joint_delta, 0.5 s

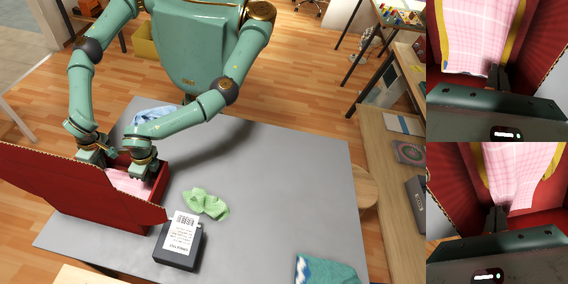R joints 81 11 -85 46 103 -92 -33, 623 -126 52, 4 0 -100, 99 13 4, 2. L joints 80 2 -83 44 100 -95 -12, 608 51 57, 4 0 -100, -99 -12 -4, 2. Torso joints 307. Base. Camera 920 361 784, -59 -17 -79, -35 93 6

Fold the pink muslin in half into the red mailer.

R498491503479511488492498 L500490504478509491492498 B500500500
